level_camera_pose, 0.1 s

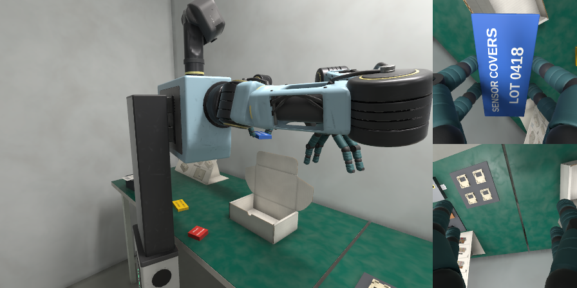R 311 166 577, 4 100 -8, -43 9 90, 112, tips 19 -66 131, 19 66 131, -19 66 131, -19 -66 131. L 193 139 972, -1 100 1, -99 -1 -15, 51, tips 19 34 130, 19 -34 131, -19 -34 131, -19 34 131. Base. Camera 1337, 0 19 98, 100 2 0
R578542394504600492457509590112t500500500i500500500m500500500r500500500 L548535493499600501401499485051t500500500i500500500m500500500r500500500 B500500500

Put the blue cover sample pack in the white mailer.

L551547475499600500405499469036t500484497i500526493m500525493r500475494
